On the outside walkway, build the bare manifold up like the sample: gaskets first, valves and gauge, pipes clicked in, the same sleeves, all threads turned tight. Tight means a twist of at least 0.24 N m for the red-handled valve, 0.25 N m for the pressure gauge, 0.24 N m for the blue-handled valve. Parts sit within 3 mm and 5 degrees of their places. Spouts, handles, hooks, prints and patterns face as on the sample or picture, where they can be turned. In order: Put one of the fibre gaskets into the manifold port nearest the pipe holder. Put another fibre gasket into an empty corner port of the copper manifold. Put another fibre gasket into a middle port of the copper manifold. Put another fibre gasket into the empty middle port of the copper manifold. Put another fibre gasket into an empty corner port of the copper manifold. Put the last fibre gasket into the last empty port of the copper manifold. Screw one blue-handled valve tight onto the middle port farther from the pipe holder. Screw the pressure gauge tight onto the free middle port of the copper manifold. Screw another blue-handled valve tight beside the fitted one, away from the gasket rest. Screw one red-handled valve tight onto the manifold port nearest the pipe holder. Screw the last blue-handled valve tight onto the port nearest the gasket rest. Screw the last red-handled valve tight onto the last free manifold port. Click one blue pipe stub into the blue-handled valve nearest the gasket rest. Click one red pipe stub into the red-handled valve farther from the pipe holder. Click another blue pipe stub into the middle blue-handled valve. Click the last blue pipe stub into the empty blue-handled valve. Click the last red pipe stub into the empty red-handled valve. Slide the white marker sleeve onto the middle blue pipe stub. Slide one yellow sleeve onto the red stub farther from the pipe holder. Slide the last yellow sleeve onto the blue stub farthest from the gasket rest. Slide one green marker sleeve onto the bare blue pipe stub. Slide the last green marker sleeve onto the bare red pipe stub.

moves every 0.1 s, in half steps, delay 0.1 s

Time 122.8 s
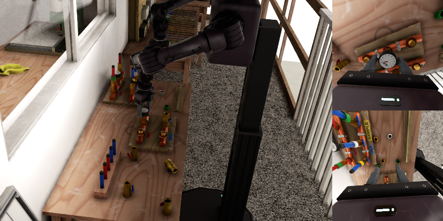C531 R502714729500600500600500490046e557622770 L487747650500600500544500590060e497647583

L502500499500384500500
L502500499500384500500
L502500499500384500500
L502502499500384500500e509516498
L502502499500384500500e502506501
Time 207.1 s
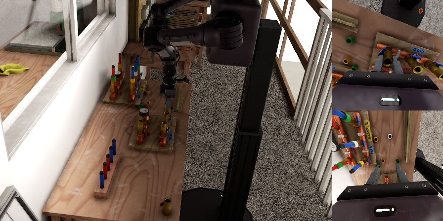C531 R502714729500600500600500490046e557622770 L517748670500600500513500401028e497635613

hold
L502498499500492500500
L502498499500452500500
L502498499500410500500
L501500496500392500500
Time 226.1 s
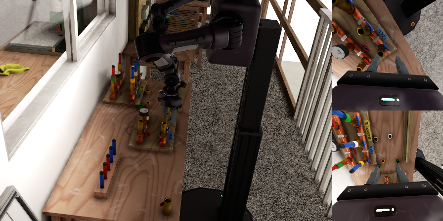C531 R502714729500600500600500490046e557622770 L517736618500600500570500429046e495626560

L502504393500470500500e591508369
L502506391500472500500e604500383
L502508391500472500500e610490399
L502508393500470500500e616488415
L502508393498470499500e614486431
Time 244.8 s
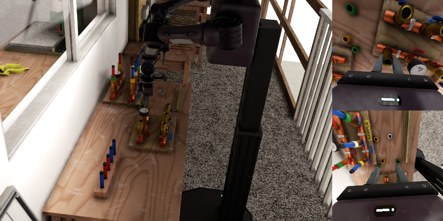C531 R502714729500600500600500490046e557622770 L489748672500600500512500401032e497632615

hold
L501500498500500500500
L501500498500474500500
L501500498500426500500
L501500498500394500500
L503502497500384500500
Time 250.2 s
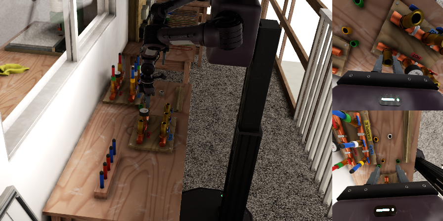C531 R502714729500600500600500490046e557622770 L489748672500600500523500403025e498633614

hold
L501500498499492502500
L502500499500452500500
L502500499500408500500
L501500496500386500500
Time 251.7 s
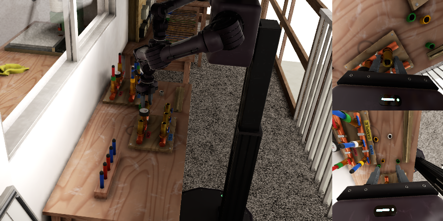C531 R502714729500600500600500490046e557622770 L489748672501600500563500578037e502652605

L501500498499384502500
L501500498500384500500
L502500499500384500500
L503500497500384500500
L502500499500384500500
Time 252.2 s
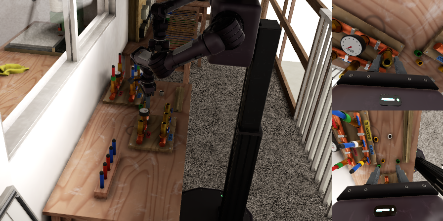C531 R502714729500600500600500490046e557622770 L489748673500600500459500591037e506660603

L501500498499384502500
L502500499499392502463
L502502499500432500500
hold
hold
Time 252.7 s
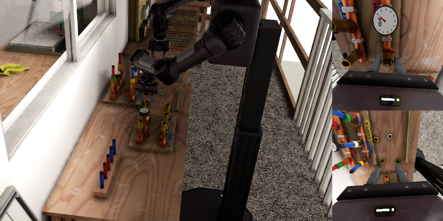C531 R502714729500600500600500490046e557622770 L489749672500600500402500520035e511666603

hold
hold
L501498498500508500500
L501498498502544501500
L501498498502586501500
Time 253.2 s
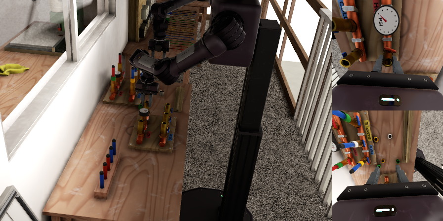C531 R502714729500600500600500490046e557622770 L490749672500600500403500525025e511666603

L501498498500604500500
L501498498500606500500
L501498498500608500500
L501498498500608500500
L501498498500608500500
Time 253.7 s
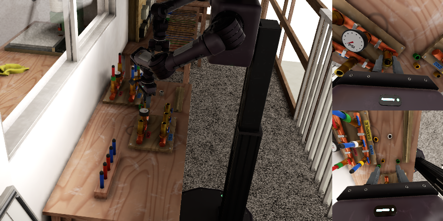C531 R502714729500600500600500490046e557622770 L490749672500600500467500594025e507660603

L501498498500608500500
L501498498500608500500
L501498498502606501500
L501498498502606501500
L501500498500608500500
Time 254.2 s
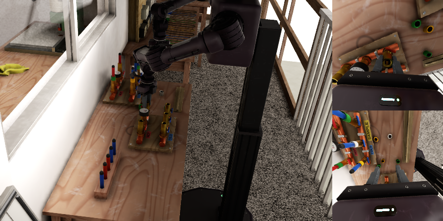C531 R502714729500600500600500490046e557622770 L490749672500600500563500578025e502653605

L501500498500608500500
L501498498500608500500
L501498498500608500500
L502498499500606500500
L502498499500606500500
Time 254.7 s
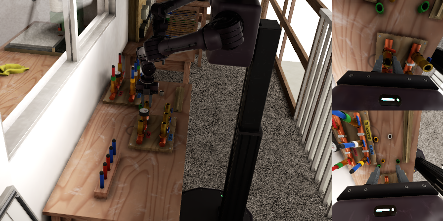C531 R502714729500600500600500490046e557622770 L490749672500600500599500487025e499645608

L502498499500608500500
L502498499500608500500
L502498499500604500500
L502498499500590500500
L502498499500570500500
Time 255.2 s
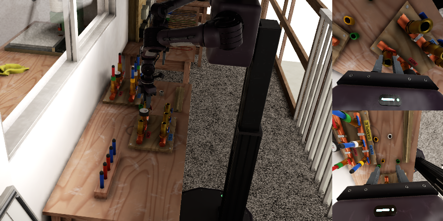C531 R502714729500600500600500490046e557622770 L489749672500600500544500410025e498636613

L502498499500548500500
L502498499500532500500
L501498498500518500500
hold
hold
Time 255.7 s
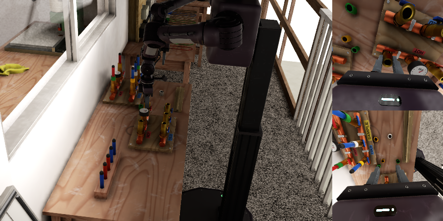C531 R502714729500600500600500490046e557622770 L490749672500600500514500401026e498632615

L501498498500502500514
hold
hold
hold
hold
hold
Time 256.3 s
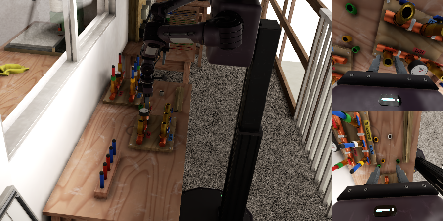C531 R502714729500600500600500490046e557622770 L489749673500600500513500401040e498632615

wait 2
L500468492500490500500e489488480
L494438482500476500494
L482440450500452500500
L472460418500432500500
L464476401500426500500
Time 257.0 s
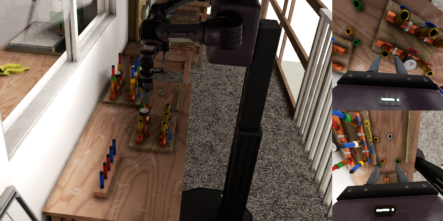C531 R502714729500600500600500490046e557622770 L488739668500600500531500405040e494627607

L463484399500432500500
L463490399500436500500
L463492399500438500500
L463496399500438500500
L463498399500438500500
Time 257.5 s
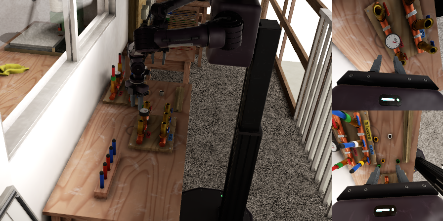C531 R502714729500600500600500490046e558622770 L477734641500600500582500443034e490626579

L463500399500440500500
L463502399500438500500
L463504399500438500500
L463508399498436499500
L464512401498434499500
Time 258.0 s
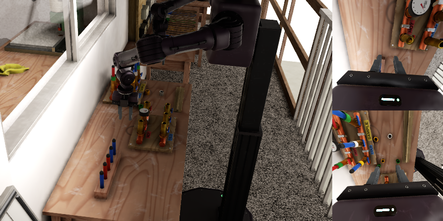C531 R502714729500600500600500490046e558622770 L466734613500600500600500500034e496626557

L465516406500432500500
L473522424499436502500
L483528448499444502500
L490518475500468500500
L498506491500490500500
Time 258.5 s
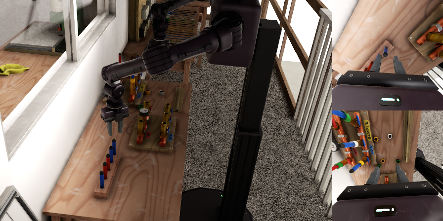C531 R502714728500600500600500490046e558622770 L458740591500600500582500557034e502630547

hold
hold
hold
hold
L502526501
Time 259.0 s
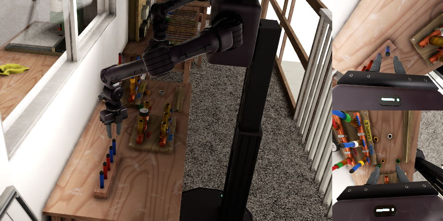C531 R502714728500600500600500490046e557622770 L458740590500600500580500560034e502630546

L502550501
L502556501
L500548500
L502540499
L502530499
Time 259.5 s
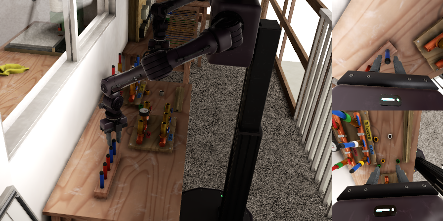C531 R502714728500600500600500490046e557622770 L457752590500600500580500560034e501636551

L502516501
hold
hold
L502500499500500500466
hold
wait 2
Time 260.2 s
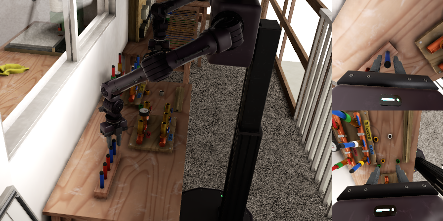C531 R502714728500600500600500490046e558622770 L458755590500600500580500560033e501639552

hold
hold
hold
hold
L502464499
L504428501
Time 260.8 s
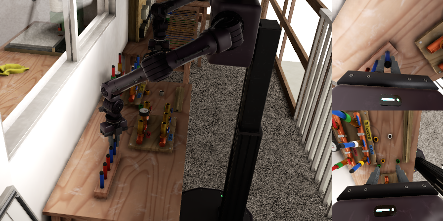C531 R502714728500600500600500490046e557622770 L458755590500600500580500560015e501639552

L511408511
L522408525e502450478
L534416544
L546432560
L556446571
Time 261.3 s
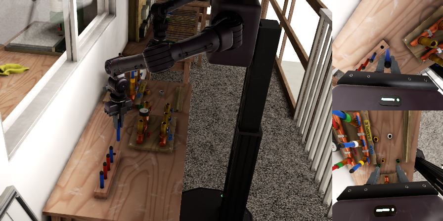C531 R502714728500600500600500490046e557622770 L463731598500600500580500560015e502627545

L560458576
L562466579
L561472581
L563478581e476498552
L565482584e471482561
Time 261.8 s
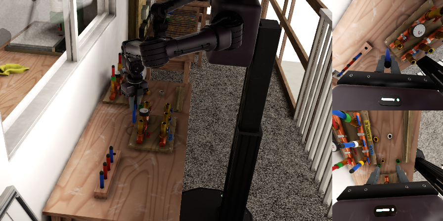C531 R502714728500600500600500490046e557622770 L479721619500600500580500560015e498625552

L565484582e472482573
L565488582e474478582
L566490584e479486587
L567494582e484488589
L565494584e491488595
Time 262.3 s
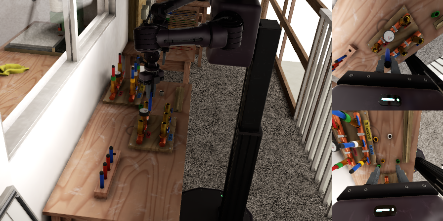C531 R502714729500600500600500490046e557622770 L497717642500600500580500560015e491621572

L565496582e498498593
L565500582e506508595
L562504579e512492601
L554504568e516488587
L541506548
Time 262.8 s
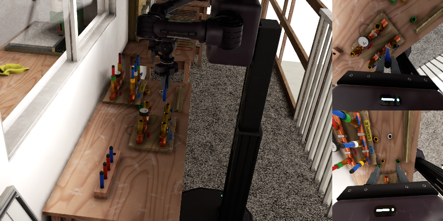C531 R502714729500600500600500490046e557622770 L513717665500600500580500560015e491619599

L522504525
hold
L501500498
hold
L502504499
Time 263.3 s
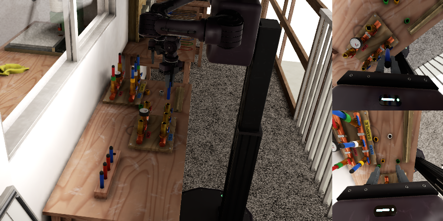C531 R502714728500600500600500490046e557621770 L517718670500600500580500560015e493620607

L503524497
L502544494
L499548496
L499542498
L501532496
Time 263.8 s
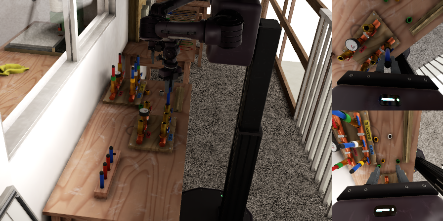C531 R502714729500600500600500490046e557621770 L517726670501600500580500560015e494624608

L502524499
L502514499
hold
hold
hold
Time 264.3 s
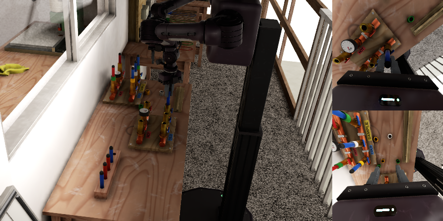C531 R502714729500600500600500490046e557621770 L517731670500600500580500560015e494627609

L502510499
L502516499
L502524499
L501528498
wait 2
L502516499
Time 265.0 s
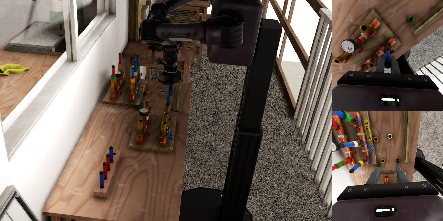C531 R502714728500600500600500490046e557621770 L517731670500600500580500560015e494627609

L503506497
L502502499
L502498499
hold
hold
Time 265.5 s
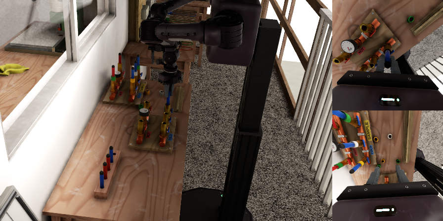C531 R502714729500600500600500490046e557621770 L517731670500600500580500560015e494627609

hold
L502496499500500500517
hold
hold
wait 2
L501502496
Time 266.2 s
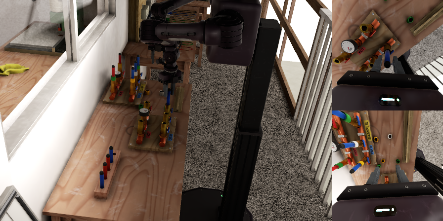C531 R502714729500600500600500490046e557621770 L517730670500600501580500560032e494627609

hold
hold
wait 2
L502466499
L500434494500500500503
L484432469
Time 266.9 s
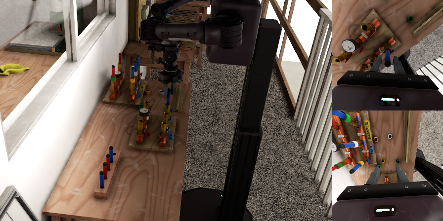C531 R502714729500600500600500490046e557621770 L517727670500600500580500560032e494625608

L469448440
L458468418
L452486410
L448496407
L448500407
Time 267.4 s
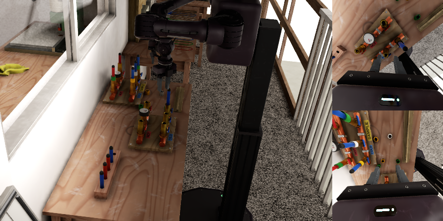C531 R502714728500600500600500490046e557621770 L508715654500600501580500560035e490616589

L450504410e509482413
L450506410e515484415
L450506410e520488418
L450508408e524486419
L450512408
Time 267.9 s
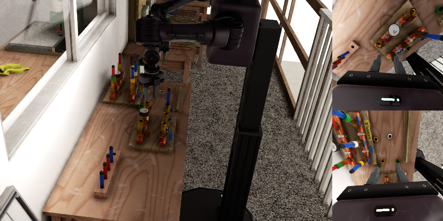C531 R502714729500600500600500490046e558622770 L493716629500600500580500560035e493612564

L448514409
L450516410
L450516410
L450518410e533516445
L451520412e531524453
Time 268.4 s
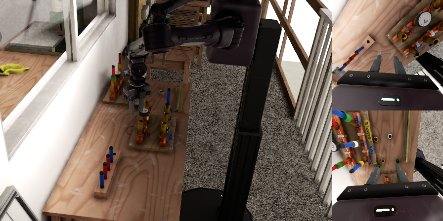C531 R502714729500600500600500490046e557621770 L479720604500600500580500560035e501610546

L451524412
Re498498499 L451526414e522520471
L453530413e516522477
L452534415
L454542417
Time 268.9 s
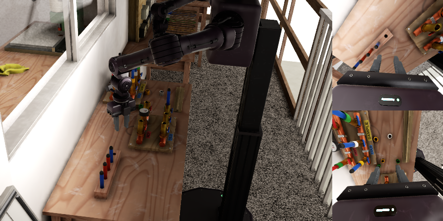C531 R502714728500600500600500490046e557622770 L465726580500600500580499560035e508616536

L460548427
L470550449
L482548468
L494530484
hold
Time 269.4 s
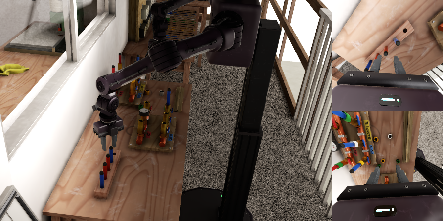C531 R502714728500600500600500490046e557622770 L455739563500600500580499560035e507622538

L502500501
hold
hold
hold
L501500502
hold
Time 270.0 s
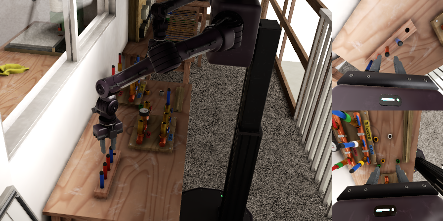C531 R502714728500600500600500490046e557622770 L455740563500600500580500560035e507623538

hold
hold
L502526499
L501550498
L501556498
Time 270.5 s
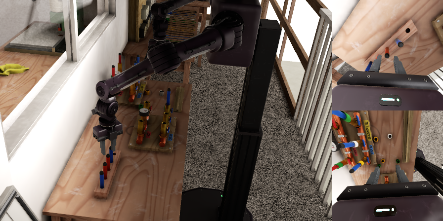C531 R502714728500600500600500490046e557622770 L455744563500600500580500560035e506624539

L501548498
L502540499
L502530499
L502516501
hold
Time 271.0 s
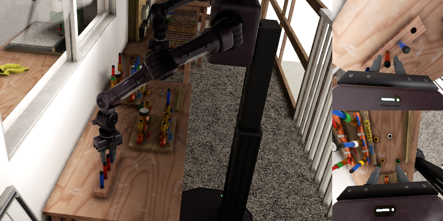C531 R502714728500600500600500490046e557622770 L455755563500600500580500560035e504632544

hold
L502498501500500500465
hold
hold
hold
hold
